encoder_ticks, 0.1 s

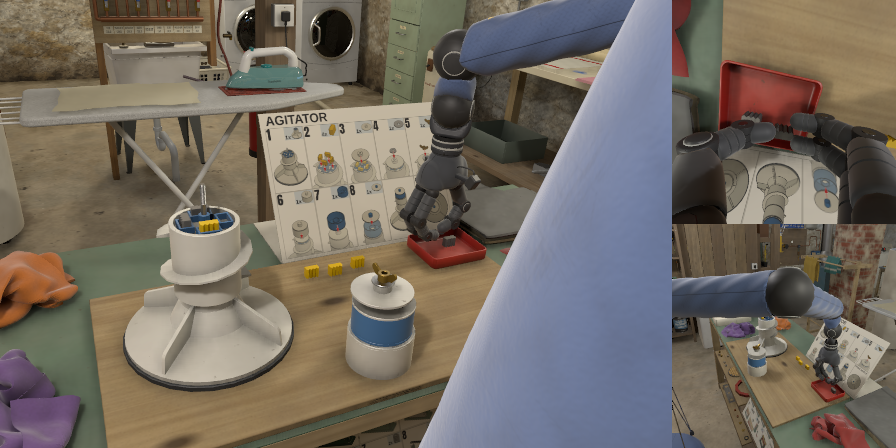R joints 117 63 -136 96 -67 8 36, 713 -606 56, 1 -1 -100, 10 99 -1, 17, tips 0 -22 159, 15 16 160, -15 19 161. Torso joints 671. Camera 64 217 576, 68 -58 -44, -63 -77 5
3374,2769,503,3140,1285,2142,2454,17,0,-22,159,15,16,160,-15,19,161,671

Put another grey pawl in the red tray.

3330,2781,549,3130,1274,2125,2441,13,0,-19,159,15,17,160,-15,15,159,671
